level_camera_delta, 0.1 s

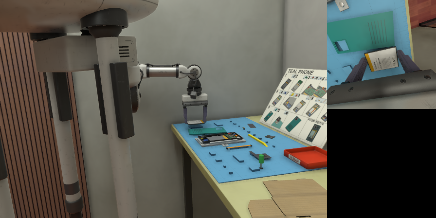R 130 301 1157, 0 100 0, -100 0 -7, 77. Base. Camera 346, -1 20 98, 100 6 0

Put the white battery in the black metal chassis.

R519496445500497500496 B500500500
